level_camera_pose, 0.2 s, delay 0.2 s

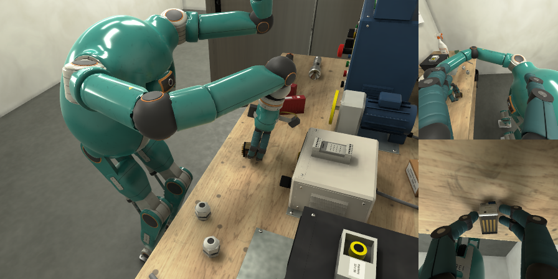R 93 548 655, -20 98 4, -20 0 -98, 35, tips 0 -26 145, 12 27 146, -12 27 146. L -16 156 916, -47 29 -83, -87 4 50, 126, tips 0 75 145, 12 -74 147, -12 -74 147. Camera 569, -4 61 79, 100 6 0
R523637414480598504480500402035t500500500i500500500m500500500 L496539479453529417413504550126t500500500i500500500m500500500

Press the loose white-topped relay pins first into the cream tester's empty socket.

R523637414480598504480500402022t500506500i500492500m500492500
